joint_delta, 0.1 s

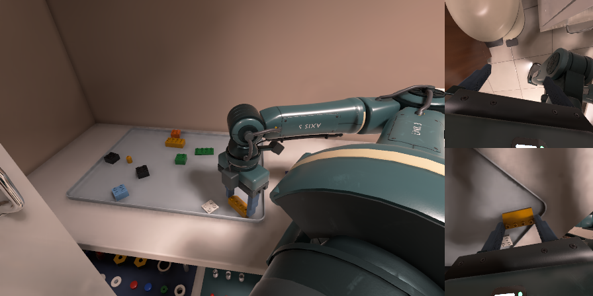R joints 84 96 -88 140 -92 87 145, 264 -345 815, -1 0 -100, -98 19 1, 62. L joints -46 14 -2 125 1 -80 -161, 133 283 528, 0 13 -99, 13 -98 -13, 110. Torso joints 264. Base. Head -50 36. Camera 86 -67 1208, 52 -62 -58, -77 -64 0

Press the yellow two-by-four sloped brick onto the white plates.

R500500500500500500500483 E500500
